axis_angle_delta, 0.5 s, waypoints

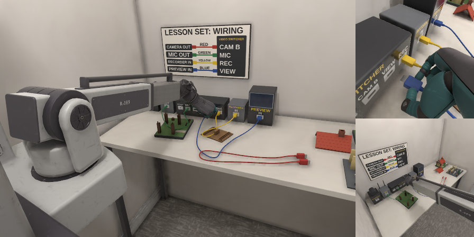R 840 35 43, 40 21 -89, 29 -95 -10, 1, tips 20 32 104, 18 64 105, 7 32 70, -8 28 63, -17 31 56. Base. Camera -205 -535 596, 73 53 -43, 56 -83 -8

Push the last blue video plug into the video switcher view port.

position: 0.9 0.1 -0.7; rotation: -0.57 -0.82 0.04 0.3; gripper: 0.0; thumb: 0.0 0.8 -0.4; index: 0.1 -0.7 -0.3; middle: 0.0 0.0 0.1; ring: 0.0 0.0 -0.1; little: 0.0 -0.1 0.0
base: 0.0 0.0 0.0
